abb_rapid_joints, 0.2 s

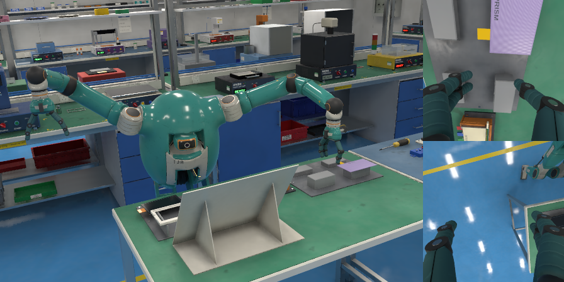R joints 89 146 -56 98 -57 106 77, 222 -575 324, 2 0 -100, 0 100 0, 126, tips 0 -75 146, 12 74 147, -12 74 147. L joints 98 115 -87 90 -71 80 5, 392 595 105, -2 -1 -100, 99 17 -2, 73, tips 0 45 145, 12 -44 147, -12 -45 147. Torso joints 403. Base. Camera 1967 -358 824, -91 24 -33, 27 96 -5
T_ROB_R: MoveAbsJ [89.1,146.2,-55.8,98.2,-56.8,105.7,76.5], vmax, fine, tool0;
T_ROB_R: g_MoveTo 126.1;
T_ROB_R: Set_thumb [0.0,-74.9,145.6];
T_ROB_R: Set_index [11.5,73.7,146.7];
T_ROB_R: Set_middle [-11.5,73.7,146.7];
T_ROB_L: MoveAbsJ [97.9,114.9,-87.2,89.6,-71.3,79.6,4.8], vmax, fine, tool0;
T_ROB_L: g_MoveTo 72.6;
T_ROB_L: Set_thumb [0.0,45.1,145.3];
T_ROB_L: Set_index [11.5,-44.3,146.7];
T_ROB_L: Set_middle [-11.5,-44.8,146.6];
Set_torso [403.0];
Set_base [0.0,0.0,0.0];

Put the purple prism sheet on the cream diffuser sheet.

T_ROB_R: Set_index [11.5,73.6,146.8];
T_ROB_R: Set_middle [-11.5,73.6,146.8];
T_ROB_L: MoveAbsJ [95.6,111.7,-87.6,76.3,-69.4,80.4,-5.8], vmax, fine, tool0;
T_ROB_L: g_MoveTo 72.2;
T_ROB_L: Set_thumb [0.0,44.8,145.6];
T_ROB_L: Set_index [11.5,-43.5,146.7];
T_ROB_L: Set_middle [-11.5,-45.3,146.6];
Set_base [-0.1,0.1,0.0];
